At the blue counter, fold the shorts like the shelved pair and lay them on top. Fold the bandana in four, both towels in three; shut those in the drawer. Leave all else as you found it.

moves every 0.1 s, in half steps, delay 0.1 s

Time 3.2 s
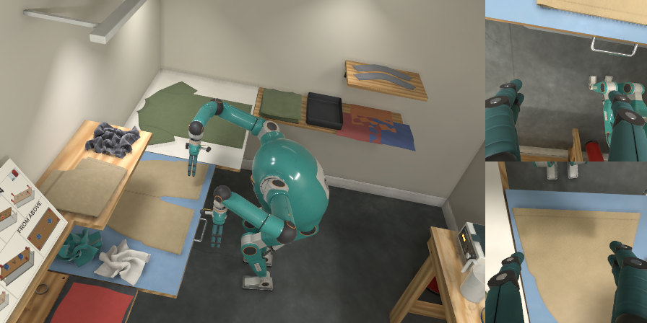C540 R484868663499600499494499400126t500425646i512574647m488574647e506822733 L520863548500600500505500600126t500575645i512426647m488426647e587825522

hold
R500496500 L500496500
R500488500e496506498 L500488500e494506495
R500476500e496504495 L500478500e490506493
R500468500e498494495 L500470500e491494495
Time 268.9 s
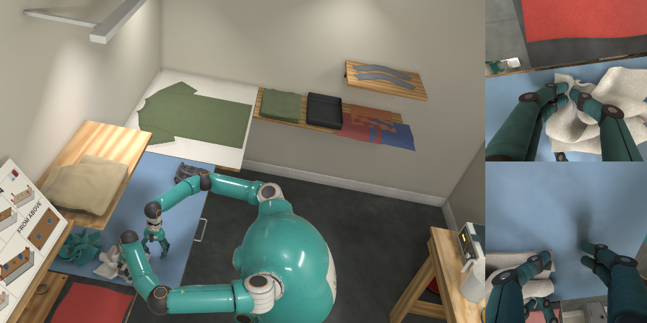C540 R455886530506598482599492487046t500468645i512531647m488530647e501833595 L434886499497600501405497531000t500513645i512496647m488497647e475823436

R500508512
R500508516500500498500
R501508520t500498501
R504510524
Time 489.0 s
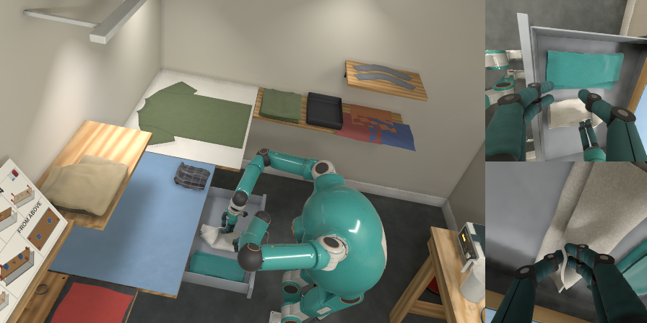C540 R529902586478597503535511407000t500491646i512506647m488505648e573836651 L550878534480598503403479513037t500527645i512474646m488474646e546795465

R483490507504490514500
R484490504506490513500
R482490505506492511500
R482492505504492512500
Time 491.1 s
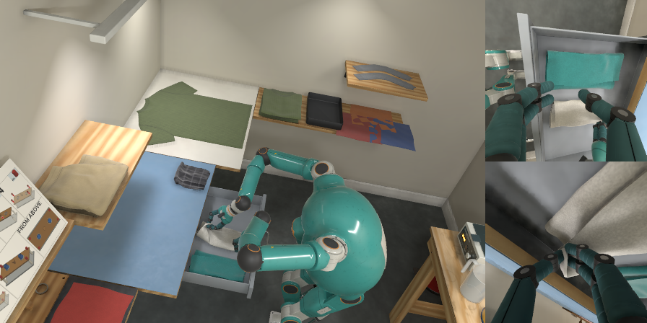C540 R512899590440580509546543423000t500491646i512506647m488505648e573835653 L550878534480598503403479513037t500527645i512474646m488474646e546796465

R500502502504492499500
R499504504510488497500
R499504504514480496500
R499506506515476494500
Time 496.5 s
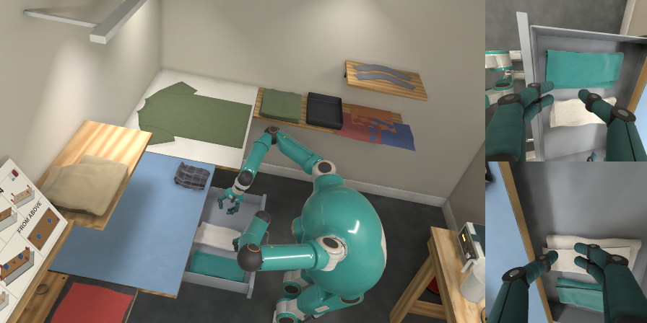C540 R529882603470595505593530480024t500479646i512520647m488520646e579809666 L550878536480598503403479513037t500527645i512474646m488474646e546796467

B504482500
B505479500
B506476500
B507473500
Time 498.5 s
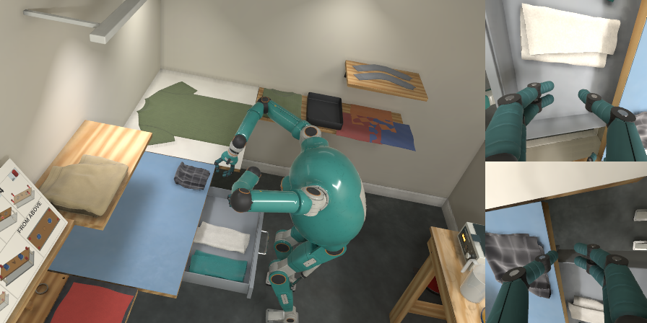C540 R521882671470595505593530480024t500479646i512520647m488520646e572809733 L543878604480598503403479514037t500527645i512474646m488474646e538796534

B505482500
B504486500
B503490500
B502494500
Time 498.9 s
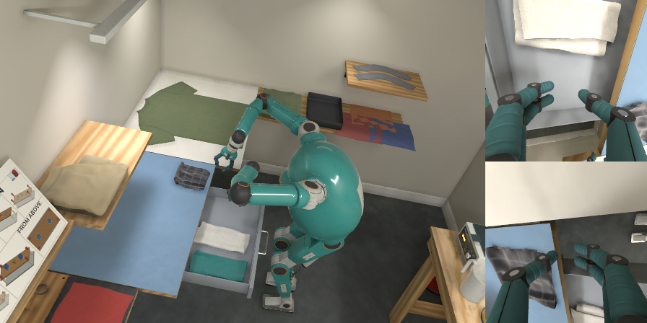C540 R520882679470595505593530480024t500479646i512520647m488520646e571809741 L542878612480598502403479514037t500527645i512474646m488474646e538796543

hold
hold
hold
R496496499500500498500t500492500i500508500m500508500 L489496506500500498500t500509500i500491500m500492500
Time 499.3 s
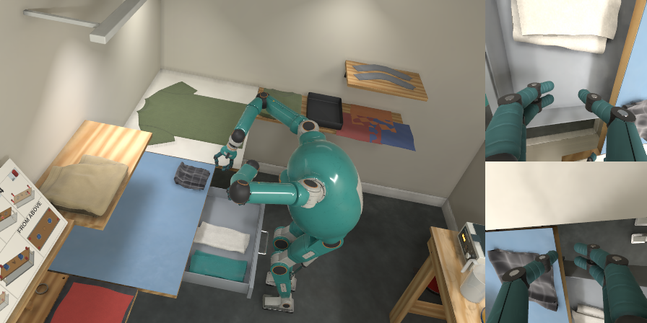C540 R520882681470595505593530480024t500479646i512520647m488520646e570809743 L541878614480598503403479514037t500527645i512474646m488474646e537796544

R490490499499498496500t500484500i500516500m500516500 L476492514t500510500i500490500m500490500
R484484498499498492500 L462488520499500496500m500492500
R480478499499498490500 L455484525499500494500
R477478497499498490500 L451482527499500492500
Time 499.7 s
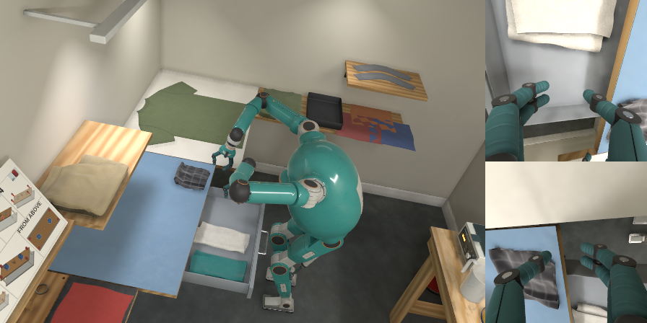C540 R518880680473596504594527480049t500466646i512532647m488532647e569808741 L536877616481598502403481514053t500536645i512465646m488466646e537795545

R477478497499498490500 L449482528499500492500
R477478497499498490500 L447482526499500494500
R477478497499498490500 L449482526499500494500
R478480499501498490500 L449484526499500494500e494496529
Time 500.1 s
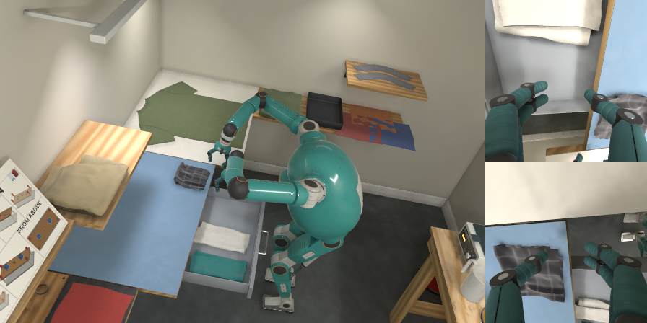C540 R513874680481598502597519482056t500463646i512536647m488536646e566806738 L524872622488599501402488514056t500537645i512464646m488465646e535795551

R476480499501496492500 L449486528501500494500
R476482499499496492500 L449486528501498494500
R474486500499498492500 L447488528499500494500
R472488500499500492500 L447490528499500496500
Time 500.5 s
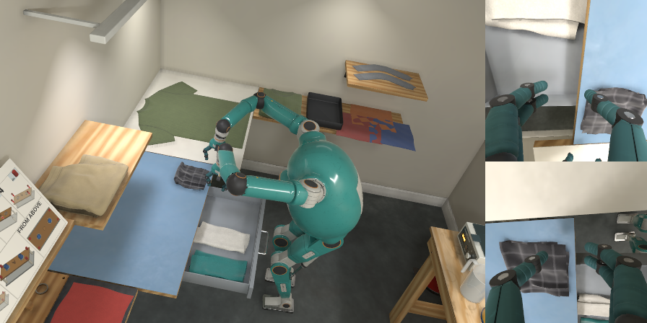C540 R509870680487599502598513484056t500463646i512536647m488536646e564806735 L514870627493600501401492513056t500537645i512464646m488465646e534796556

R472488500499498492500 L447492528499500496500
R472488500499498492500 L447494528499500496500
R470488500499498492500 L447494528499500496500
R472490500499498492500 L449492528499500496500
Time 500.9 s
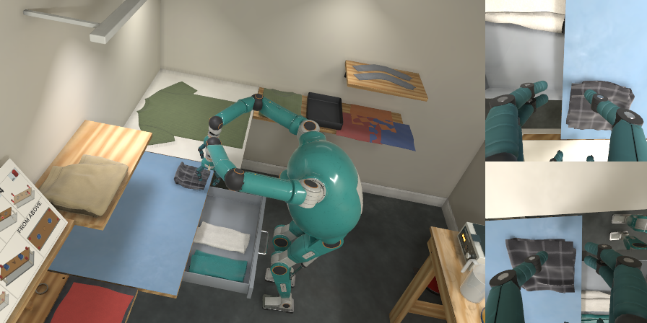C540 R502868680494600501599506485056t500463646i512536647m488536646e560806730 L503868634497600501401497514056t500537645i512464646m488465646e533798565

R472490500499498494500 L451492527499500496500
R478492501499498494500 L459494522
R484494500 L470496516
L485498508500500500500
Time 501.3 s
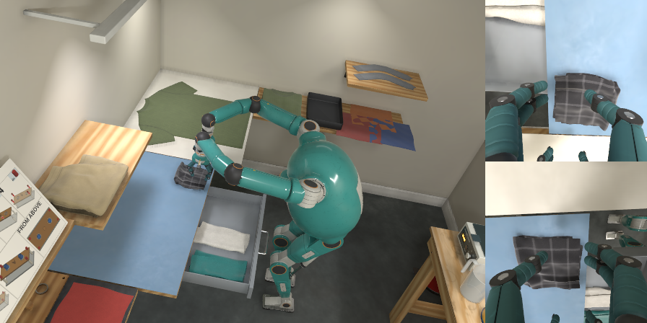C540 R497866680499600500599500486056t500463646i512536647m488536646e557806724 L492866639500600500401500514056t500537645i512464646m488465646e532801576

R498498498
hold
hold
B501499500
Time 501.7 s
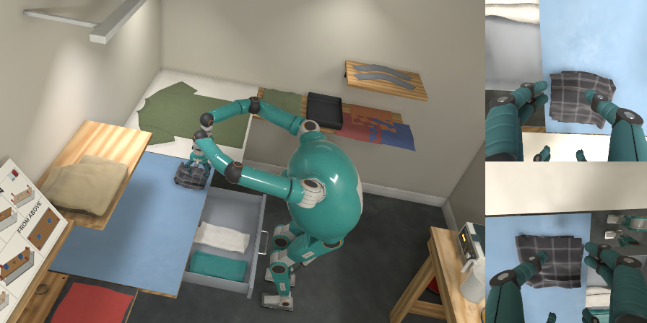C540 R496865679500600500599500487056t500463646i512536647m488536646e556806723 L490866640500600500401500514056t500537645i512464646m488465646e532802579

B504495500
B510487500
B517479499
R497504507500500498500 B520474499
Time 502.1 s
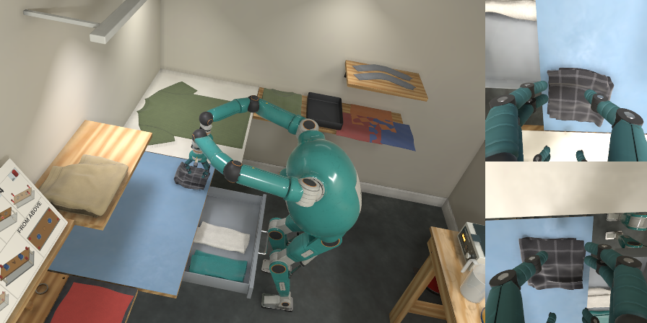C540 R494865683499600500599501487056t500463646i512536647m488536646e555806726 L488865643500600501401500514056t500537645i512464646m488465646e531802581

B520474500
B517479500
B510487500
hold
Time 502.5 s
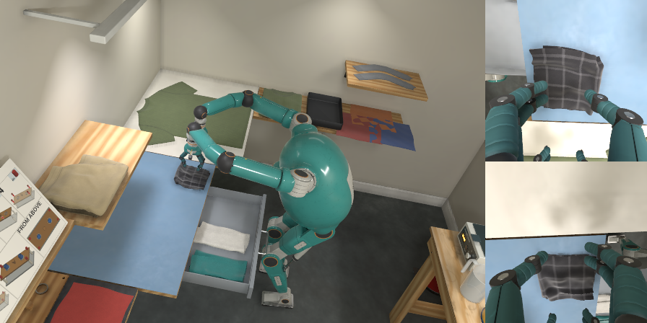C540 R487865696500600500599500486056t500463646i512536647m488536646e548806737 L481866656500600500401500514056t500537645i512464646m488465646e524802593

hold
hold
hold
hold
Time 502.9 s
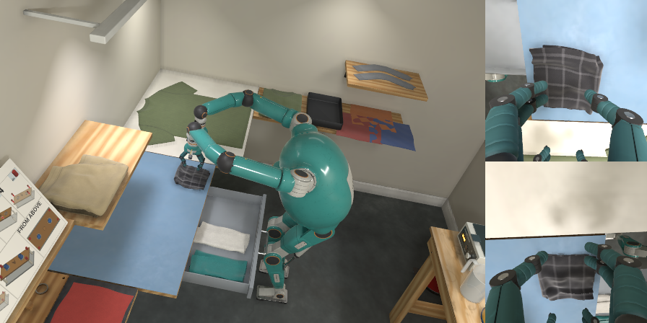C540 R487865695500600500599500486056t500463646i512536647m488536646e547806738 L482866655500600500401500514056t500537645i512464646m488465646e523802595

hold
hold
R497504492t500503500i500497500m500498500 L497504496t500498500i500502500m500502500
R490512487i500497499 L491512495t500497500
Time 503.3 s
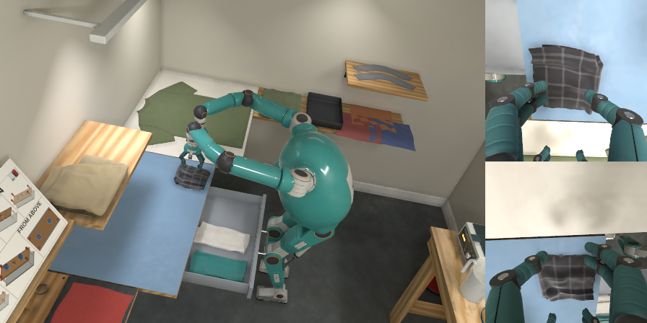C540 R487865695500600500599500486055t500464646i512536647m488536646e547807738 L481866656500600500401500514055t500537645i512464646m488465646e523802594

R485518478t500507499i500494499m500495500 L484518490t500493499i500505499m500505499
R482522472t500502500i500498500m500498500 L482522488t500498500i500501500m500501500
R480524471t500499500 L482522486i500501500
R480524471i500501500 L482522488
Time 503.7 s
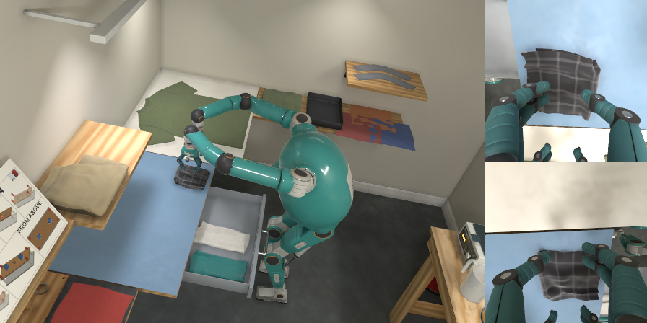C540 R483870689500600500599500487048t500468645i512532647m488533646e544810731 L478870653500600500401500514049t500533645i512467646m488467646e523805594

R480524471i500501500 L482524488t500501500
R480524471 L482524488
R480524471 L482522486
R480522471 L482522486
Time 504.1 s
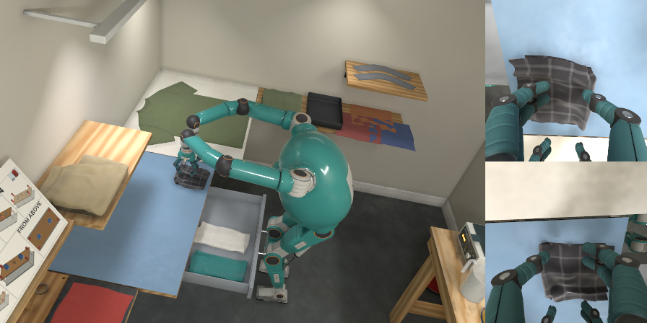C540 R479874684501600500599499486050t500466645i512533647m488533646e542812725 L474875651500600500401500514050t500534645i512467646m488467646e523807595

R484518476 L484518490
R489512483 L489514494
R495506493
hold
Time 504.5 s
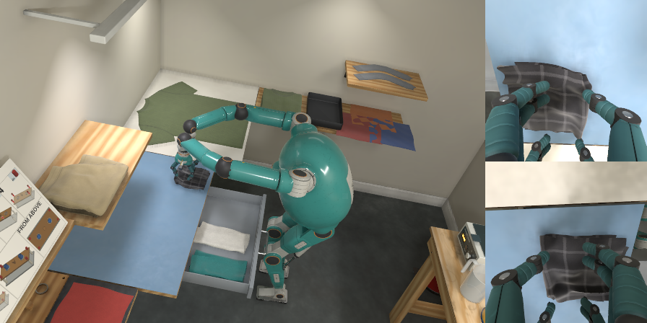C540 R476878679500600500599500486050t500466645i512533647m488533646e540815717 L471879649500600500401500514050t500534645i512467646m488467646e522810595

hold
R500500500
hold
R500504500 L500504500
R502510500 L502510500
R504516499 L504516497
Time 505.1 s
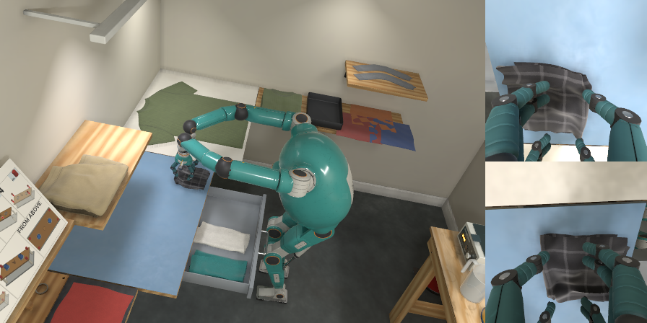C540 R476879679500600500599500486050t500466645i512533647m488533646e540816717 L471879649500600500401500514050t500534645i512467646m488467646e522811595

R506518499500500502500 L504520497
R504520499 L502522500
R502522500 L502520500
R502518500 L500516500
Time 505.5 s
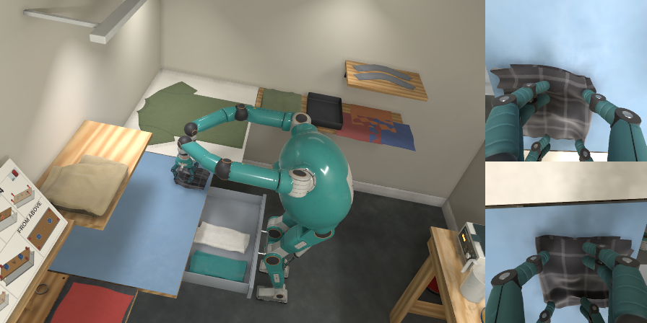C540 R477882679499600500599501486050t500466645i512533647m488533646e540817718 L472883648500600500401500514050t500534645i512467646m488467646e522812595

R500512498 L500512500
R500506500 L500508500
hold
R500500500
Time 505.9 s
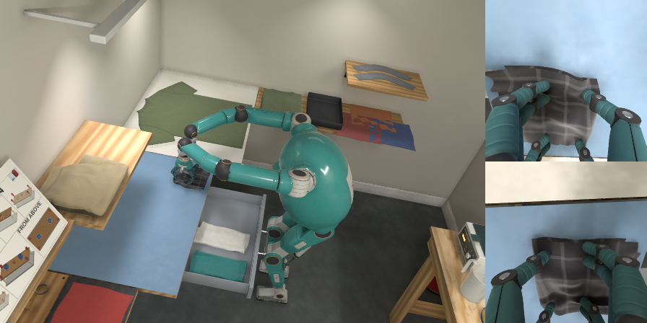C540 R477885679499600500599501486050t500466645i512533647m488533646e540819718 L472886648500600500401500514050t500534645i512467646m488467646e522814595

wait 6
R502502500 L500502500
R502508500500500498500 L502506500
R502510500 L502510500
R502510500 L500510500
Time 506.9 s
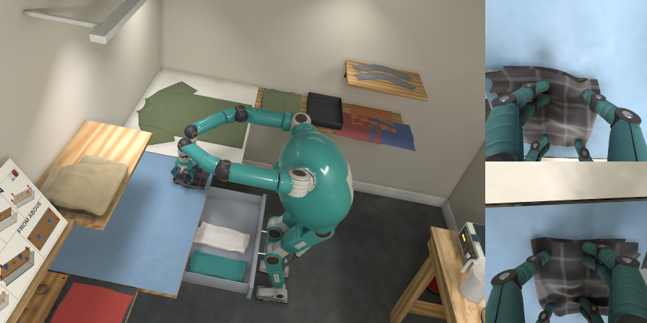C540 R477886679500600500599500486050t500466645i512533647m488533646e540819718 L472886648500600500401500514050t500534645i512467646m488467646e522814595

R500510500 L500510500
R500510500
Rm500501501
L500510500i500500501
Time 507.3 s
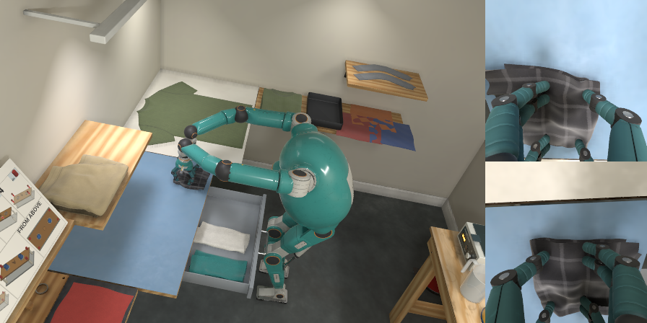C540 R477886679500600500599500486050t500466645i512533647m488532646e540820717 L472887648500600500401500514050t500534645i512467646m488467646e522815595

L500510500500498500500m500500501
Rt500501500i500501500m500502501 Lt500500501
R500508500 Li500499501
hold
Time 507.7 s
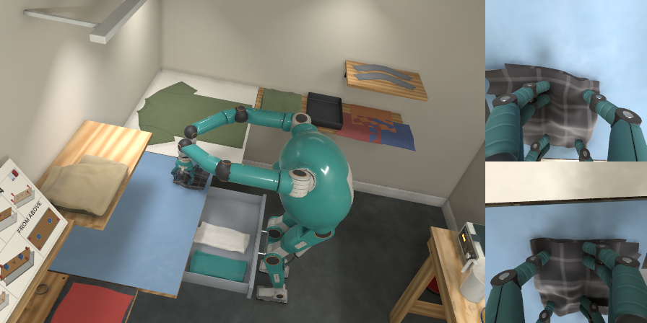C540 R477886679500600500599500486050t500466645i512533646m488532646e540820718 L472887648500600500401500513050t500534646i512468647m488467647e522815595

hold
Rt500503500i500497500m500498500 Lt500496500i500503500m500503500
Rt500505500i500495500m500495500 L500508500t500494500i500505500m500505500
hold
Rt500505500i500495500 Lt500494500i500505500m500505500
Rt500505500i500495500m500495500 Lt500494500i500505500m500505500
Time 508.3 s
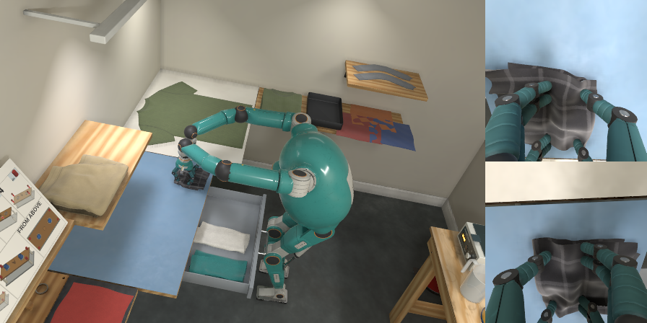C540 R477886678500600500599500486043t500469645i512529647m488530646e540820718 L473887648500600500401500513042t500530646i512471647m488470647e522815595

Ri500495500 L498508498t500494500i500505500m500505500
R500510502t500505500i500495500m500496500 Lt500494499i500505500m500505500
Rt500505500i500495500m500496500 Lt500494499i500505500m500505500
Ri500495500m500496500 Lt500494500i500505500m500505500
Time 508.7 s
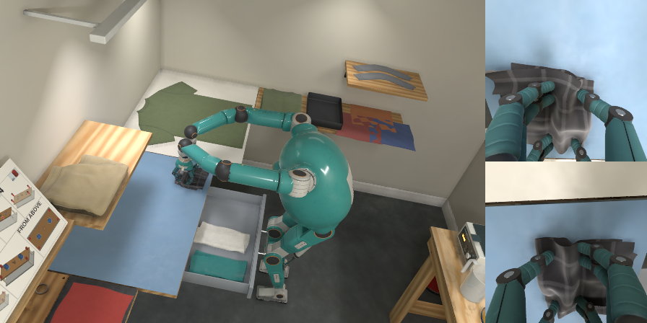C540 R477886678500600500599500486035t500473645i512524647m488526646e540820718 L472887648500600500401500513032t500524646i512475647m488475647e522815595

Rt500504500i500495500m500496500 Lt500495500i500505500m500505500
Rt500504500i500495500m500496500 L498510500t500495500i500505500m500505500
Rt500504500i500495500m500496500 Lt500495500i500505500m500505500
Rt500504500i500495500 Lt500495500i500505500m500505500
